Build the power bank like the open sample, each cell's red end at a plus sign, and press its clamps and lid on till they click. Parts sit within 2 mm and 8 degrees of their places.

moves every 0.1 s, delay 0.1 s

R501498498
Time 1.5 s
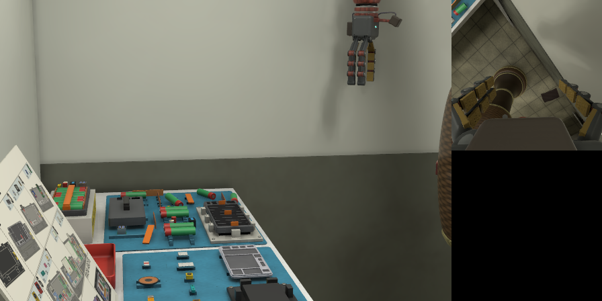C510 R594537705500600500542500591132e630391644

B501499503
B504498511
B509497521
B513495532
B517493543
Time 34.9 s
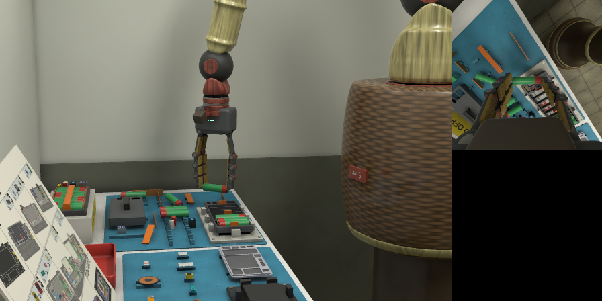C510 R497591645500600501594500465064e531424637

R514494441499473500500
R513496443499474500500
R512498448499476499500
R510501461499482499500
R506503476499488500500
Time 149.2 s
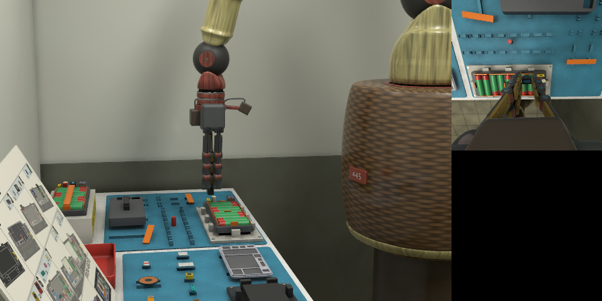C510 R495586632499600499480500598021e530419624

R514512522
R507514509
R503510502
R501505500
R502504500
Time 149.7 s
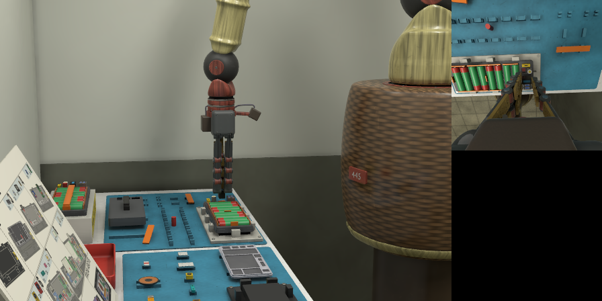C510 R500592640500600500482500598021e530423632

R502503500
R501502500
hold
R501499499
hold
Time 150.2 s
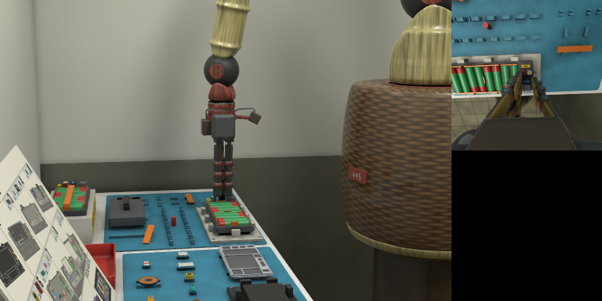C510 R500594641500600500482500598021e529424633

hold
R501501500
R501504500
R501505499
R501503499
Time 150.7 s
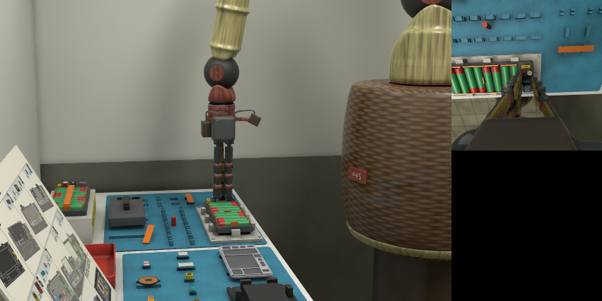C510 R500595641500600500482500598021e529425633

hold
hold
R502498500500500501510
R502498500500500500505
R501498500500500500500
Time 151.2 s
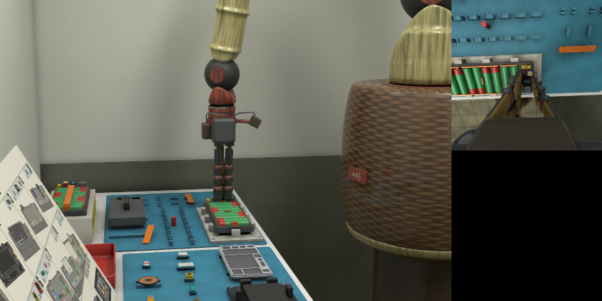C510 R500596641500600500482500598021e528426633

hold
hold
hold
hold
hold
R501493499
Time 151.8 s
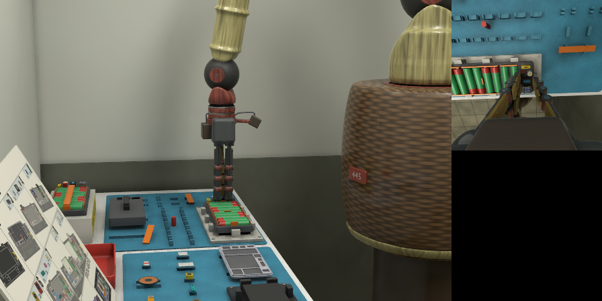C510 R500596641500600500482500598026e528426633

R500488498500501500492
R495486493500504500500
R487488485500508500500
R472491473500515500500
R460496462500522500500
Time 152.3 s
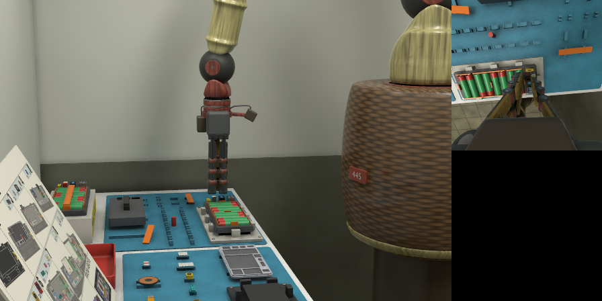C510 R496591636500600500490500599018e529423630

R454502456500526500500
R456506457499525501500
R467509467499520501500
R480510480499513501500
R492508491499506501500
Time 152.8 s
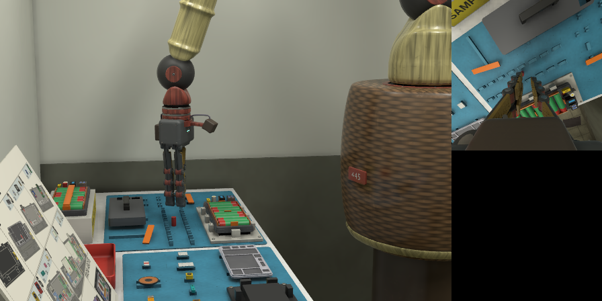C510 R475594616501600501529499596018e521430615

R499505498
R502503500
R502502500
R501501499
hold
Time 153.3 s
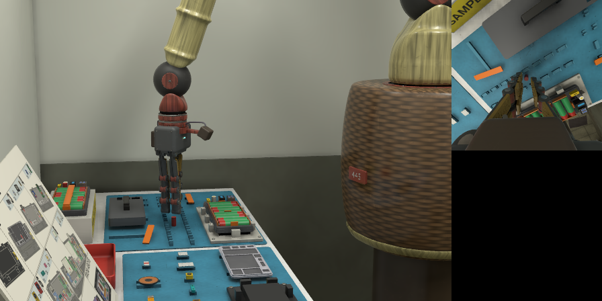C510 R474597615500600500532500595018e519433614

hold
hold
R502501500
R502505500
R502507500
R501506500
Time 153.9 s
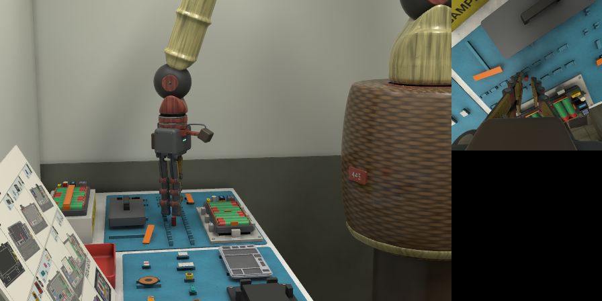C510 R474599615500600500532500595018e519435614

R501503500
R501501500
hold
R502499499501500500489
Re492502499
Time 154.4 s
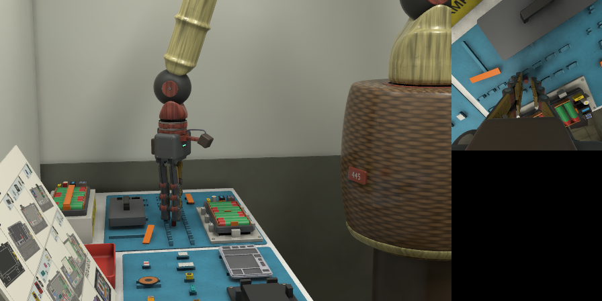C510 R474601615500600500532500595018e518437614

hold
hold
hold
hold
hold
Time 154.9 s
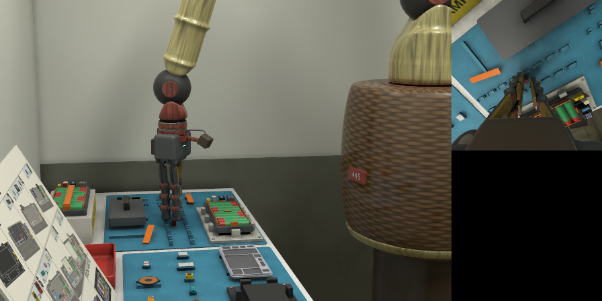C510 R474601615500600501532499595010e517436613

hold
hold
R501498500500500500497
hold
hold
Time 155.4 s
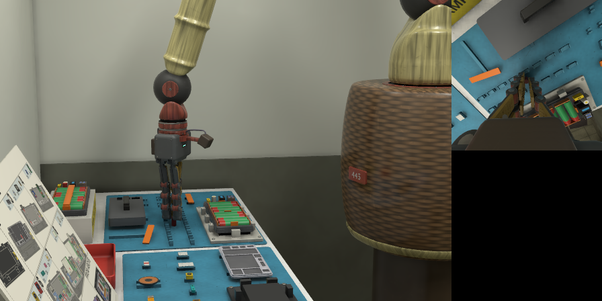C510 R474601615500600501532499595008e517436613

hold
hold
hold
R501490499
R502482500500499500500
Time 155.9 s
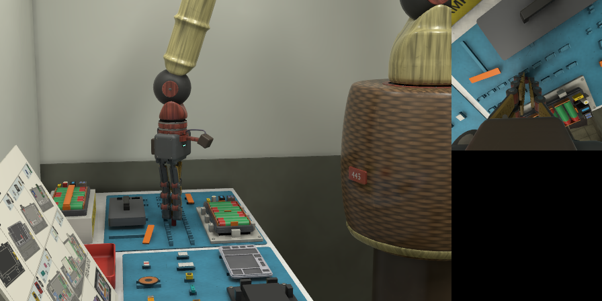C510 R474601615500600501532499595008e517436613

R506479505500495500500
R514482513500488500500
R526484524500476500500
R535483534500466500500
R540485539500462500500
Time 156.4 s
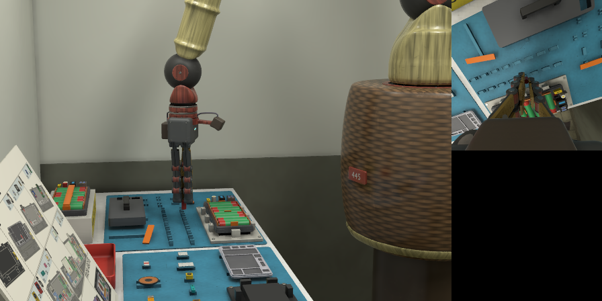C510 R481592622500600500508500600008e522428617

R539489538500463500500
R531496529500471499500
R519501518501481499500
R508505507501491500500
R503506501
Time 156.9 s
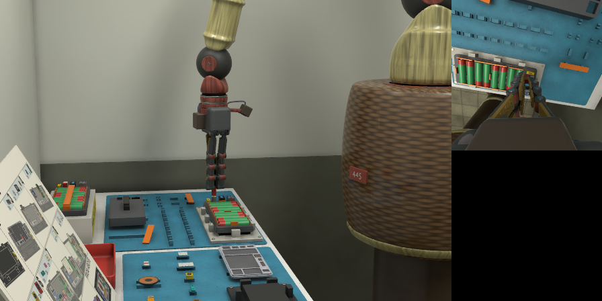C510 R496590638500600500458500591008e529422630

R501506500
R502505500
R502503500500500500500
R501501500
hold
